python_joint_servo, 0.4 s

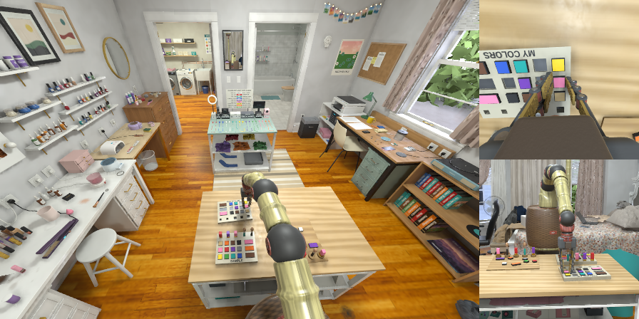R joints 6 69 16 48 0 47 1, 796 -80 40, -1 0 -100, -12 -99 0, 33. Torso joints 387. Base. Camera 65 169 1092, 76 -20 -61, -25 -97 0
arm.servo_j([0.106, 1.211, 0.271, 0.842, 0.003, 0.817, 0.016])
arm.gripper.move(0.033)
torso.move(0.387)
base.move(0.000, 0.000, 0.000)

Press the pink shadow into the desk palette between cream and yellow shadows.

arm.servo_j([0.082, 1.181, 0.282, 0.869, 0.001, 0.811, 0.041])
arm.gripper.move(0.034)
